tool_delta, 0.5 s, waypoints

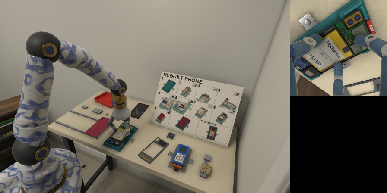R -104 622 723, 3 100 6, 100 -3 3, 60, tips 0 -39 147, 32 19 146, -33 18 146. Base. Camera 1479, 1 51 86, 100 -2 0

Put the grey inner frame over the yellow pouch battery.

R501500489500500500499t500501500i500500500m500500501 B500500500
